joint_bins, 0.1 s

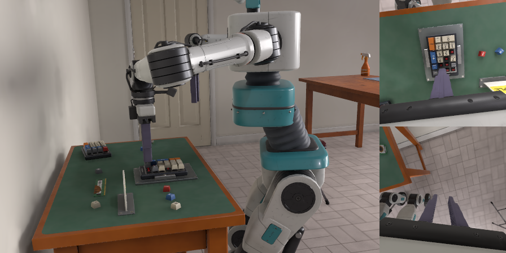R joints 101 91 -98 123 -89 93 -143, 328 -411 911, -1 0 -100, -9 -100 0, 33. L joints 81 54 -91 120 81 -85 -92, 384 216 837, -1 0 -100, -38 93 0, 0. Torso joints 333. Base. Camera 70 1297 1181, 16 -96 -22, -99 -16 -4

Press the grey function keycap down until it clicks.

129 128 129 128 129 130 128 66 132 141 125 135 133 130 155 62 126 128 128 128
